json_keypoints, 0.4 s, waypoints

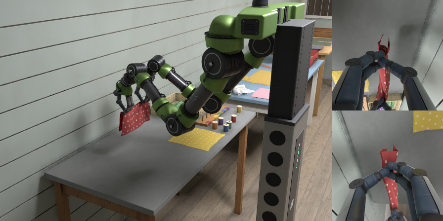R 668 -81 242, 9 0 -100, -100 -1 -9, 0, tips 0 -4 140, 12 7 142, -12 4 145. L 669 87 243, 9 0 -100, 100 0 9, 0, tips 0 -10 138, 12 -14 145, -12 -10 144. Base. Camera -458 1486 897, 50 -80 -35, -85 -53 -1
{"right": {"points": [657.0, -81.1, 361.8, 678.1, -81.1, 243.3, 658.2, -81.2, 241.4], "thumb": [0.0, -4.4, 140.4], "index": [11.5, 7.1, 142.5], "middle": [-11.5, 3.6, 145.2]}, "left": {"points": [657.8, 87.4, 362.2, 679.1, 87.3, 243.7, 659.2, 87.3, 241.8], "thumb": [0.0, -10.4, 138.4], "index": [11.5, -14.2, 145.0], "middle": [-11.5, -10.1, 143.7]}, "base": [0.0, 0.0, 0.000]}

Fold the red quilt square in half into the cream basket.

{"right": {"points": [725.7, -82.5, 366.0, 750.8, -82.3, 248.2, 731.0, -82.2, 245.7], "thumb": [0.0, 17.6, 126.4], "index": [11.5, -7.4, 135.5], "middle": [-11.5, -20.0, 131.8]}, "left": {"points": [725.1, 87.6, 365.9, 750.9, 87.0, 248.2, 731.1, 87.0, 245.6], "thumb": [0.0, -28.0, 124.9], "index": [11.5, 7.4, 134.8], "middle": [-11.5, 7.7, 135.3]}}
